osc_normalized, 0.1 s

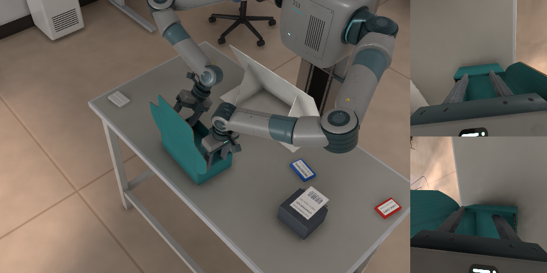R 612 -162 70, 53 -16 -83, -79 25 -56, 83. L 614 67 89, -1 -15 -99, 100 -4 0, 63. Base. Camera 1270 760 1285, -44 -50 -75, -76 65 1

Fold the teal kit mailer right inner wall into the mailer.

[0.001, 0.004, -0.026, 0.000, 0.000, 0.000, -0.31, 0.000, 0.000, 0.000, 0.000, 0.000, 0.000, 0.01, 0.000, 0.000, 0.000]
